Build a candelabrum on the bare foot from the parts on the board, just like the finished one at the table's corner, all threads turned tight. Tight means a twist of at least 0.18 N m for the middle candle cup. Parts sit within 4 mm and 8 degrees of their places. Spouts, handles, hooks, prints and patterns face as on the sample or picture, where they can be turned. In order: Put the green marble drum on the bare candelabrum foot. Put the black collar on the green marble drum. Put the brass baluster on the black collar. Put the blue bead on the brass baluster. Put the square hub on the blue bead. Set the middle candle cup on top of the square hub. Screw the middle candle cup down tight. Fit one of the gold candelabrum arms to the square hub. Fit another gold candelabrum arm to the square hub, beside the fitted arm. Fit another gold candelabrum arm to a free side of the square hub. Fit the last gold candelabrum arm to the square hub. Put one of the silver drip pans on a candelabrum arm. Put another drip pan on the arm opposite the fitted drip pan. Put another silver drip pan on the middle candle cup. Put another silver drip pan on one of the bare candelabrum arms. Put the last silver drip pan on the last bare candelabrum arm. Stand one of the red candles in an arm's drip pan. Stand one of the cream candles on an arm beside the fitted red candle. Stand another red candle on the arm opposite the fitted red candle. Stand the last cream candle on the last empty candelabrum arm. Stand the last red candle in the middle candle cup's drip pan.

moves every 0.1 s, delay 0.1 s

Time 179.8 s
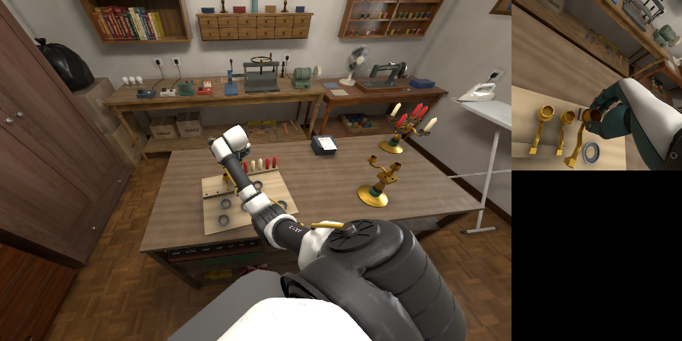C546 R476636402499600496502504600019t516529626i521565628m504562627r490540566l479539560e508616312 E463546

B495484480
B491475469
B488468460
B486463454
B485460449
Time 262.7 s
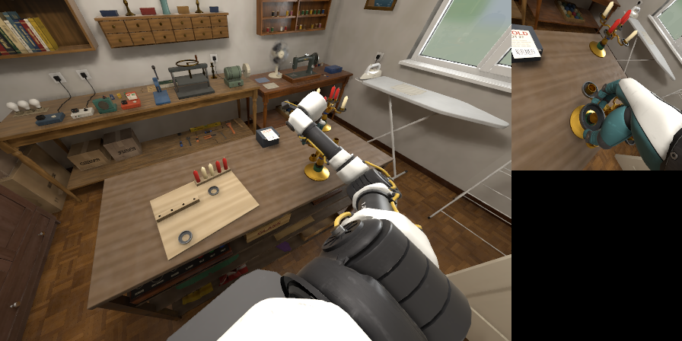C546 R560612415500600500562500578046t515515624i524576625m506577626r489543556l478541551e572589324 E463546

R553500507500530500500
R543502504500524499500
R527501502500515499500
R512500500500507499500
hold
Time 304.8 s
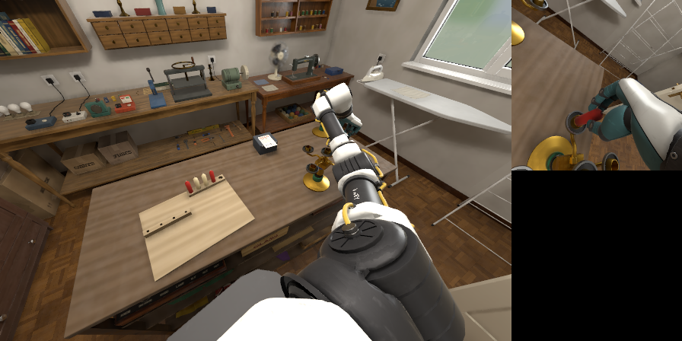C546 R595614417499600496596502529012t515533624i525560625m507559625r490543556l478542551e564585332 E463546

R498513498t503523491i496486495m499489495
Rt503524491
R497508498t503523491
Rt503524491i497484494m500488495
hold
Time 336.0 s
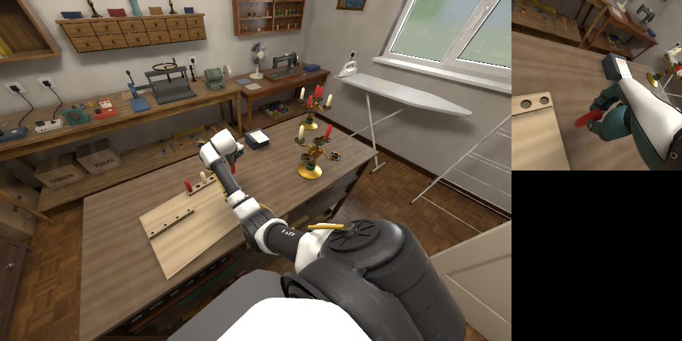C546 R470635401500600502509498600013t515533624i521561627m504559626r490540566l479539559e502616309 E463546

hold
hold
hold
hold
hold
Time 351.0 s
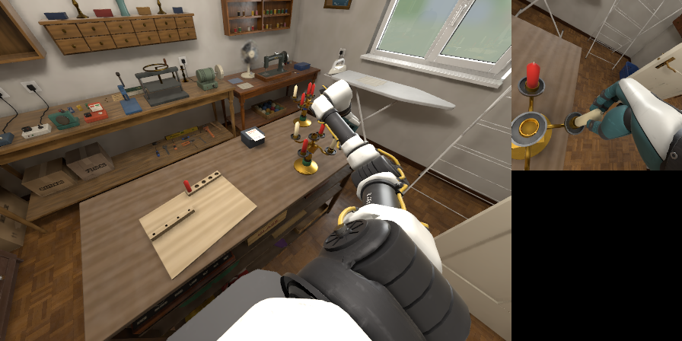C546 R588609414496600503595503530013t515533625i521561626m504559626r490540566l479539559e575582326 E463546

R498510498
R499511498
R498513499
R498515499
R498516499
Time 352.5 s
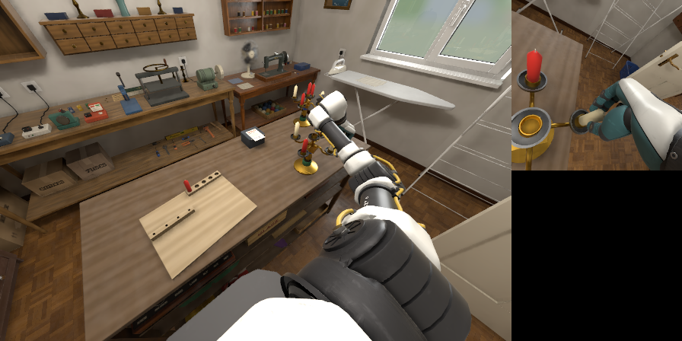C546 R587616414496600504596503529016t513529625i521561626m504560626r490540566l479539559e574586325 E463546

Rt501491499i500510499m500510499
Rt501494499i501509499m502508499
Ri502505500m502505500
R500498498t501500500i502501500
Rt501501500m501501500
R500491498t501499500i501501500m501502500
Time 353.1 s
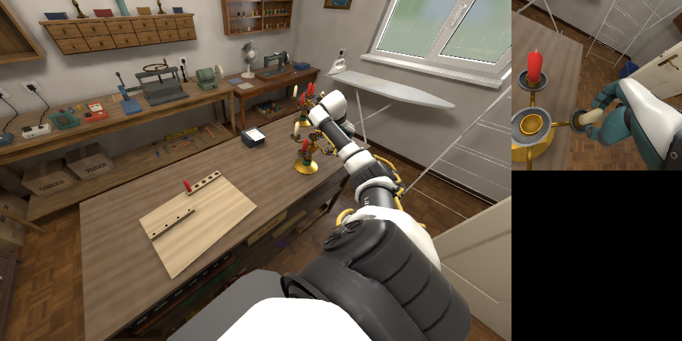C546 R587616414496600504596503529032t514523624i523570626m505570625r490540566l479539559e574585325 E463546

R500479498
R493467497500497500500
R480463496500491500500i500501500m500501500
R463468496500485500500
R447480495500479500500
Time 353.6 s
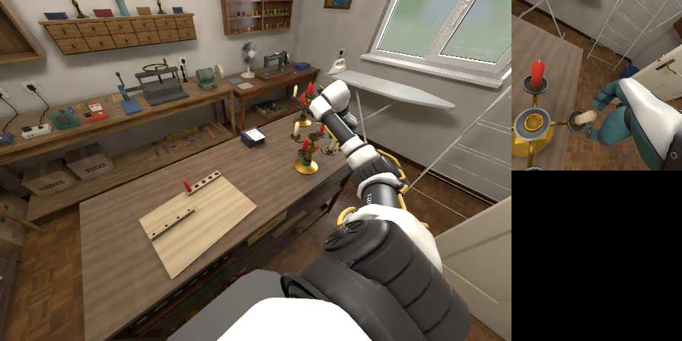C546 R582604413496600504593503537035t515522624i524572626m506572625r490540566l479539559e575581326 E463546

R437492495500475500500
R434498495499474499500
R434501495499474499500
R434504494500474500500
R435507493500474500500
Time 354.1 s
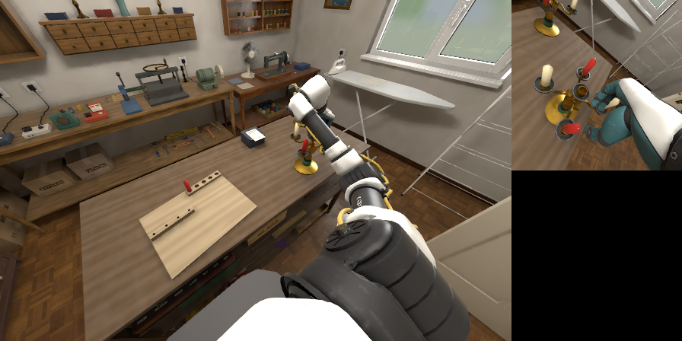C546 R552601411496600501570502572035t515522624i524572626m506572625r490540566l479539559e564593327 E463546

R435509492500474500500
R436511491500475500500
R437513490500475500500
R437514490500474500500
R438515490500475500500
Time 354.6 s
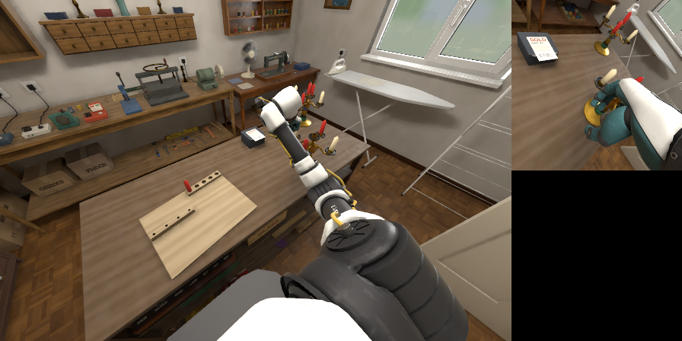C546 R520608407497600499532502595035t515522624i524572626m506572625r490540566l479539559e543606325 E463546

R438517489501475500500
R438519487501475500500
R438519486500475499500
R439519486500475499500
R440519486501475500500
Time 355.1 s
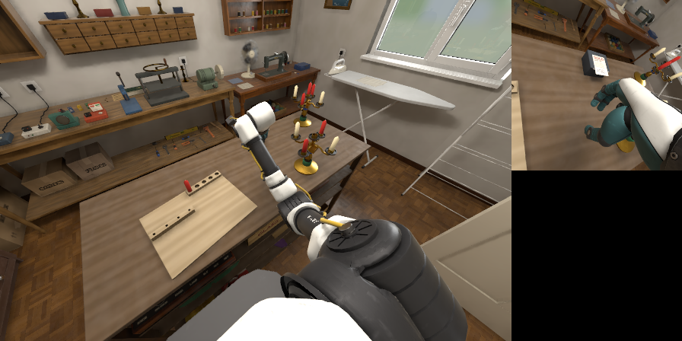C546 R490617402499600498489502599035t515522624i524572626m506572625r490540566l479539559e520614319 E463546

R440520486501475500500
R440520485501476500500
R440520484500476500500
R440519483500475501500
R440519482501475501500
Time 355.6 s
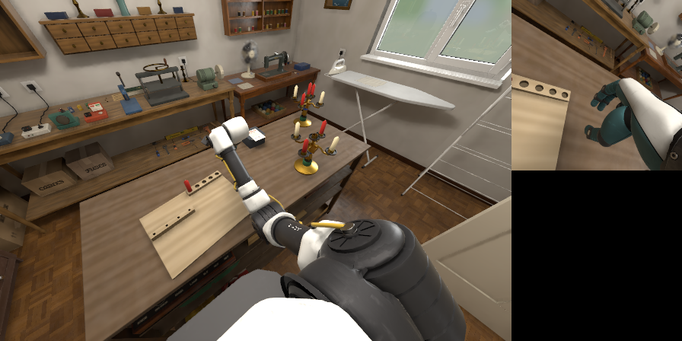C546 R460628395500600498449501586035t515522624i524572626m506572625r490540566l479539559e502615312 E463546

R441518482501476500500
R440518481501476500500
R442516481501476501500
R444515480501476501500
R451512482501479501500
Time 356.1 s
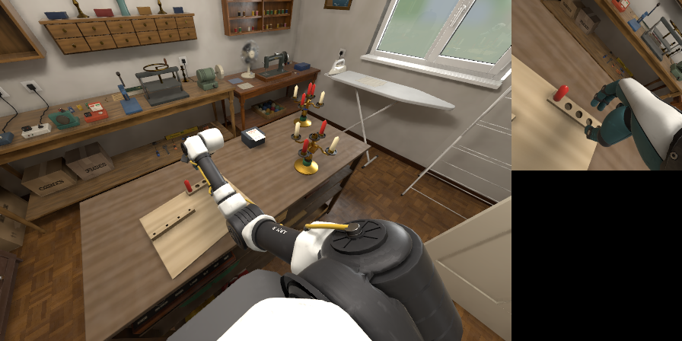C546 R430638387500600499418501557035t515522624i524572626m506572625r490540566l479539559e487608308 E463546

R460508486501483500500
R475505490501489500500
R489500495
R498499498
hold
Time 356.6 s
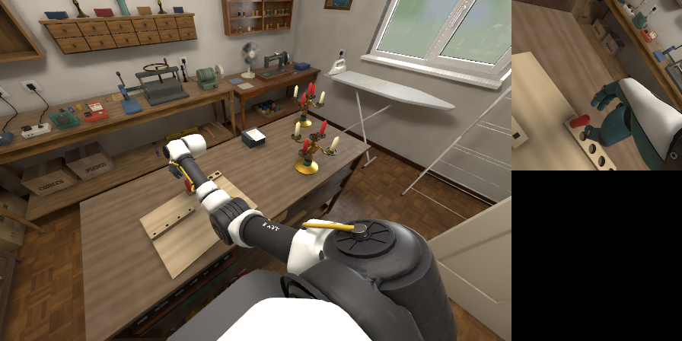C546 R416642382500600500408500538035t515522624i524572626m506572625r490540566l479539559e481603309 E463546

hold
hold
hold
R500511499
R500524499
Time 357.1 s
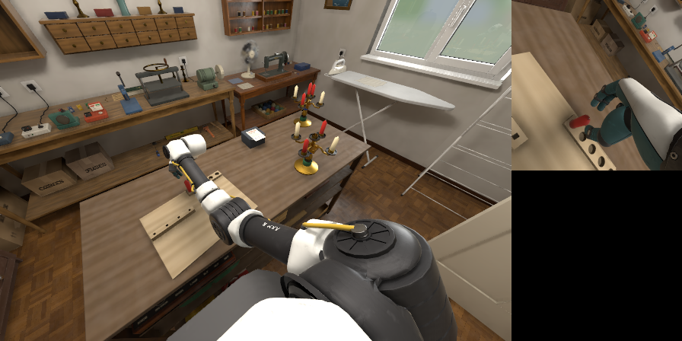C546 R416643382500600500408500538035t515522624i524572626m506572625r490540566l479539559e481603309 E463546

R501529499
R500522499
R500512499
hold
hold
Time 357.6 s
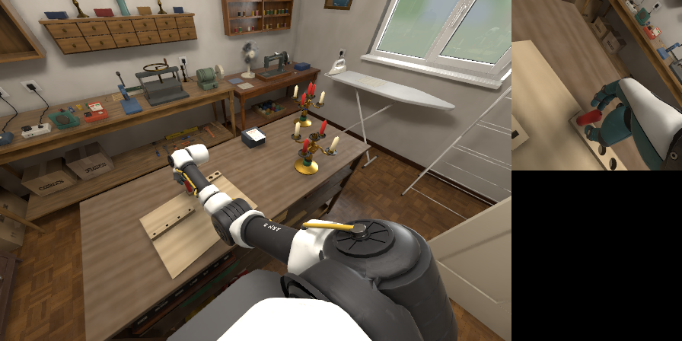C546 R416653383500600500408500538035t515522624i524572626m506572625r490540566l479539559e482604309 E463546

hold
Rt501513500i498492501m498490501
hold
Ri498491500m498489500
Ri499492499m500494499
Rt500505500i499488497m500496499
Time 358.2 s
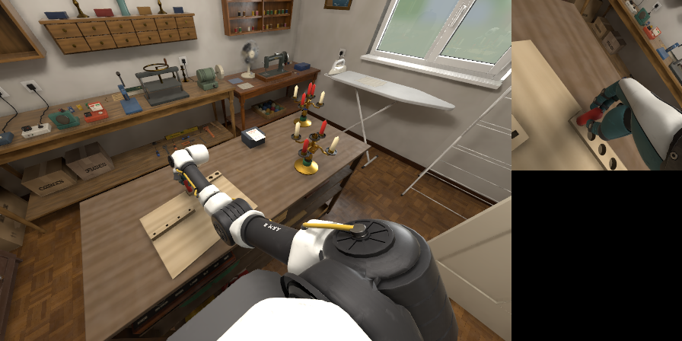C546 R416653383500600500408500538015t516532625i521564627m504561626r490540566l479539559e482604309 E463546

Rt500508499i499485496m500495498
Rt501512498i499484495m500494498
Rt502516496i499484494
Rt503522493i499484493
Rt503523493i499485494m501498499
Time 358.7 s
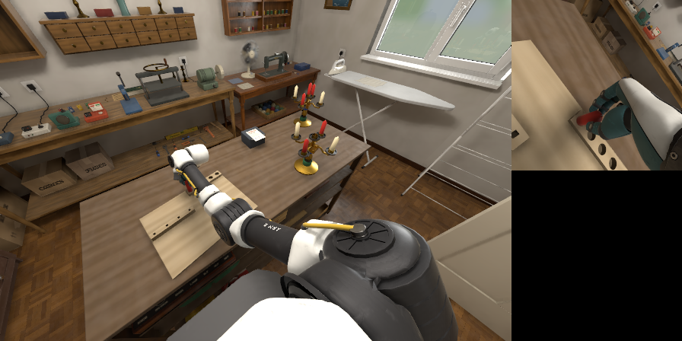C546 R416653383500600500408500538013t514530626i521558626m504557625r490540566l479539559e482604309 E463546

hold
hold
R501485499500501500500
R506473500500502500500
R524468506500507500500
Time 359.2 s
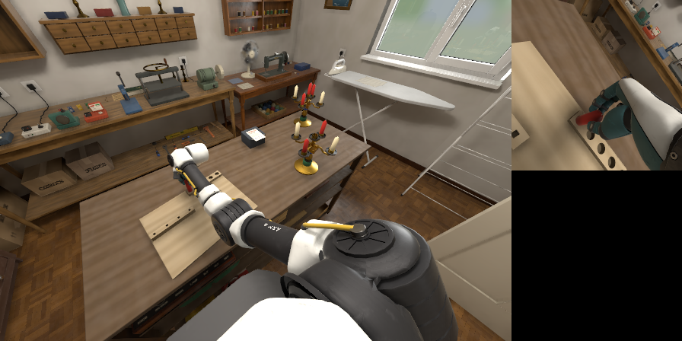C546 R417648383500600500408500540013t513531626i522559626m505558625r490540566l479539559e482604308 E463546

R545474512500513500500
R558476517500517500500
R561476518500518500500
R560475518500518500500
R559475517500518500500
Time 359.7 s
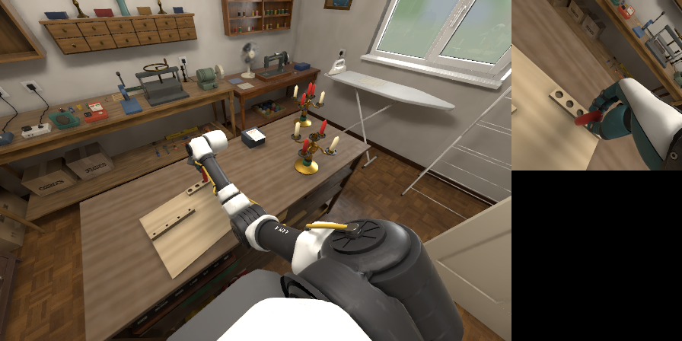C546 R443636391499600500422499563013t513531626i522559626m505558625r490540566l479539559e497613310 E463546

R559475517500517499500
R559475517499517499500
R559474517499517500500
R560474517500518500500
R560474517500518499500
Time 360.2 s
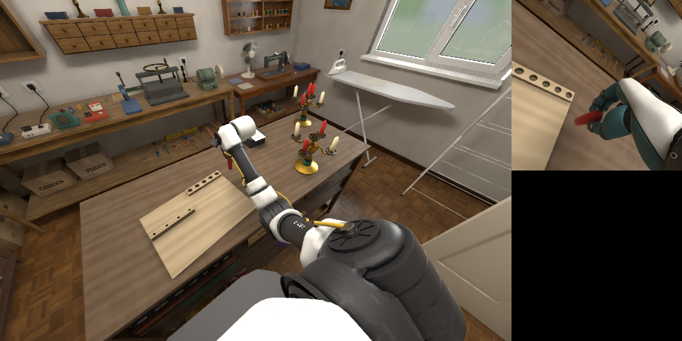C546 R473624400499600500445500583013t513531626i522559626m505558625r490540566l479539559e517614318 E463546

R559475517500517499500
R559475517500517499500
R560475517500518500500
R560475517500518500500
R561476517500518499500
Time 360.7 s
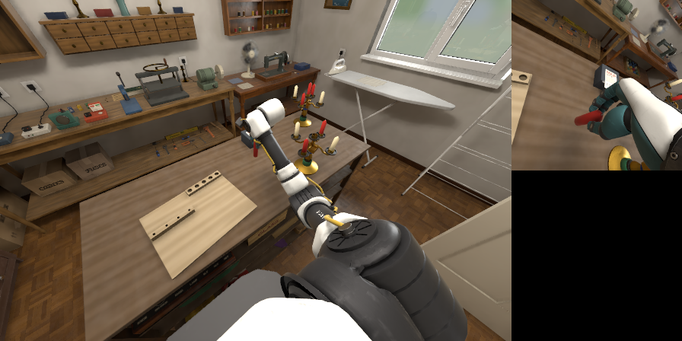C546 R503612409500600500472500596013t513531626i522559626m505558625r490540566l479539559e541607325 E463546

R560478517500518499500
R561479518500518499500
R562480518501518500500
R561481518501518500500
R562483517500519500500
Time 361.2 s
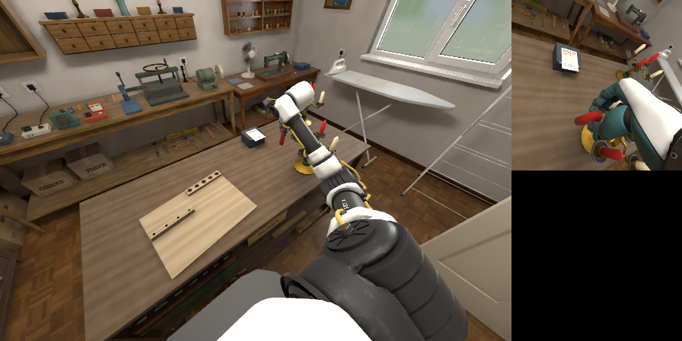C546 R534603419500600500503500600013t513531626i522559626m505558625r490540566l479539559e561593329 E463546

R562485517500519500500
R562487518501518499500
R558489517501517499500
R548492514500515499500
R536494510500512499500
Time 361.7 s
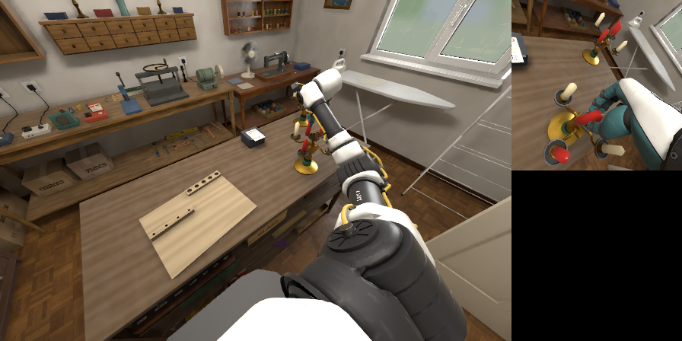C546 R563598428500600500533500594013t513531626i522559626m505558625r490540566l479539559e566583331 E463546

R520497505
hold
hold
hold
hold
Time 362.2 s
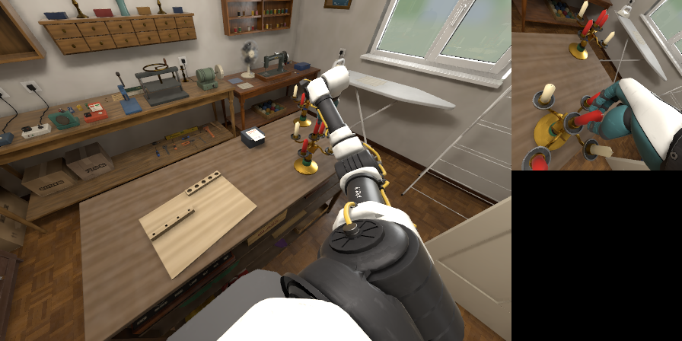C546 R568598429501600500538500592013t513531626i522559626m505558625r490540566l479539559e565582332 E463546

R499502499498501499500
R498507500497501499500
R497510500497500499500
R498510499
R499511498
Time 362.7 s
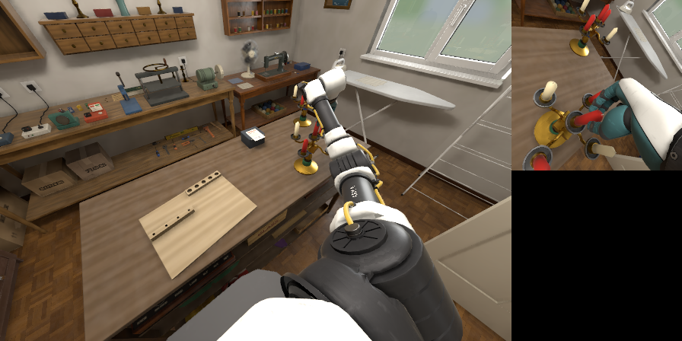C546 R568601430502600496539503592013t512531626i522559626m505558625r490540566l479539559e561583334 E463546

R499513498
R499516498t503508498i498499500m499500500
R499517498t504511496i497498499m498500500
R499514499t505515494i497497498m498499500
Rt505518493i498492497m499497499
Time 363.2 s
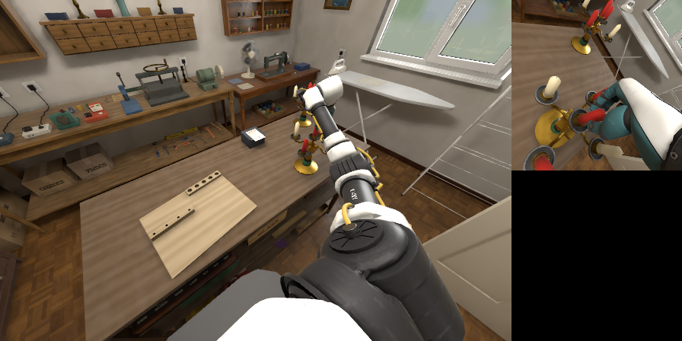C546 R568607430502600497539502592013t514533624i520563626m503560626r490540566l479539559e562585333 E463546

Rt505518493i500489496m501495498
Rt506519494i500488496m503494497
hold
R499504498
R499509498t500501501m500497499
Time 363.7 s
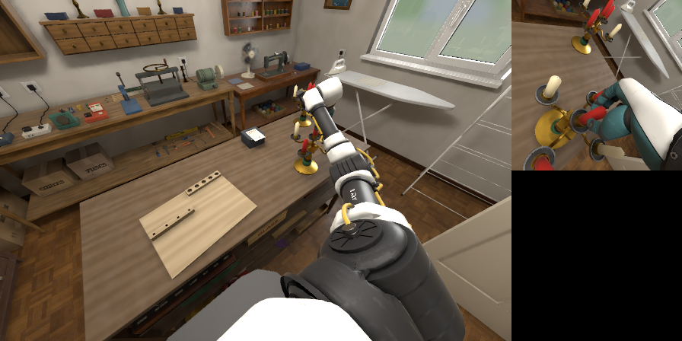C546 R568607430502600497539502592013t516534624i520564626m504560625r490540566l479539559e562586333 E463546

R499511498t499502501m499496499
Rt498504501m499495499
R499504499t499511499
Rt500517496m500497500
Rt501523493m501499501
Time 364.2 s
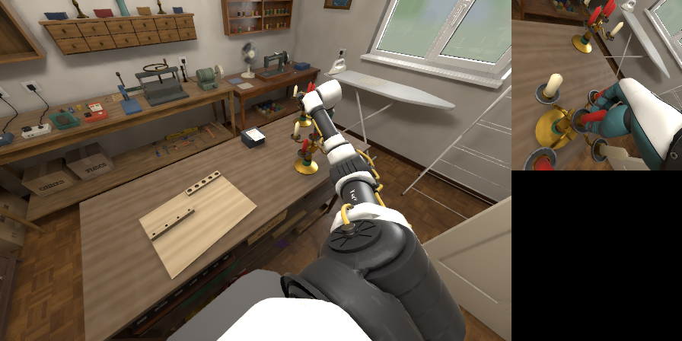C546 R568609430502600497539502592014t515529627i519559624m503557625r490540566l479539559e562586332 E463546

Rt500511496i500495498m501501500
R499500498t500502499i500497499m500499499
R499498499t500496501i500499500m499499499
R499497498t500495501i500501500m499501499
R499495498t500494500i499504500m499504499
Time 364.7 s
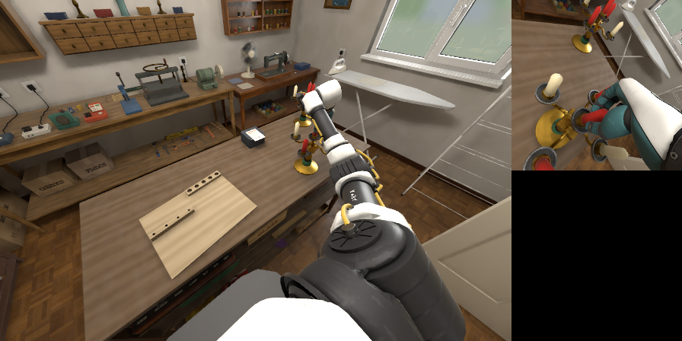C546 R568609430502600496539503592018t515527627i519561625m503559625r490540566l479539559e562586332 E463546

R499487497t500486498i501518500m500518500
R499477497t500479498i503531500m502529500
R495465497t500482498i504524500m503523500
R489459497t500490499i503509500m503512500
R472461496t500497499i502499500
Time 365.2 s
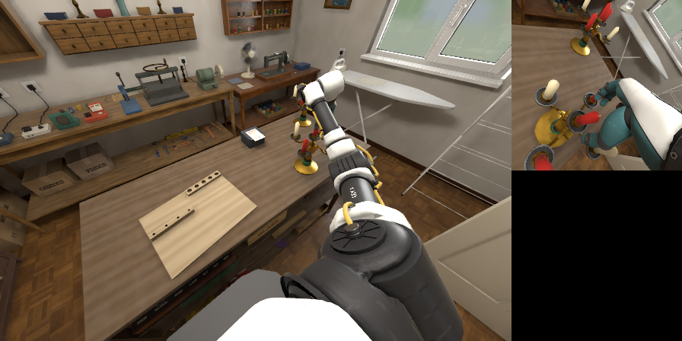C546 R566598429502600496539503592068t515506625i522590625m505587625r490540566l479539559e559583335 E463546

R457470493
R447477492t500501500i501499500m501500500
R448479492
R454481493
R463484494
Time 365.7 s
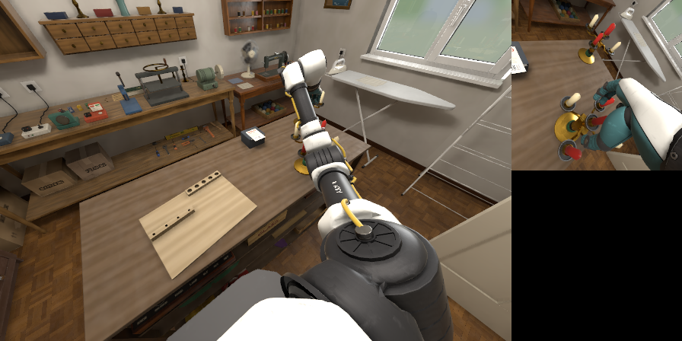C546 R544586427502600496539503592067t515506624i524588625m506588625r490540566l479539559e541583340 E463546

R479490496
hold
hold
hold
hold
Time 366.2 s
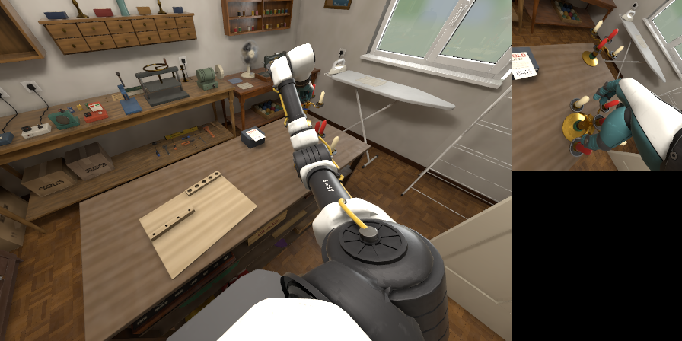C546 R538584426502600496539503592066t515506624i524588625m506588625r490540566l479539559e536582341 E463546

hold
hold
hold
hold
hold
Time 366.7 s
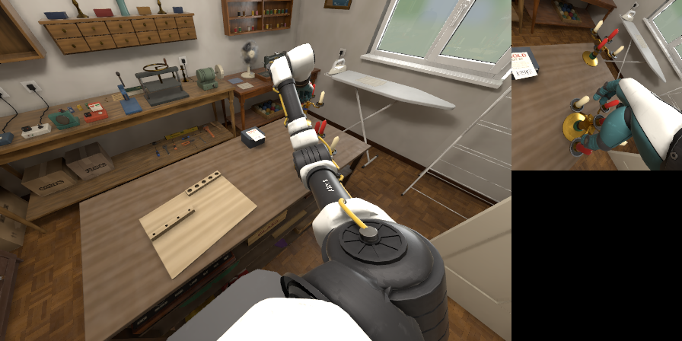C546 R538584426502600496539503592066t515506624i524588625m506588625r490540566l479539559e536582341 E463546

hold
hold
hold
hold
hold
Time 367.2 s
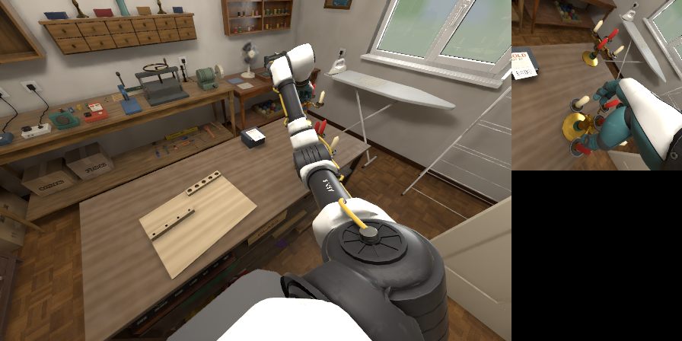C546 R538584426502600496539503592066t515506624i524588625m506588625r490540566l479539559e536582341 E463546

done
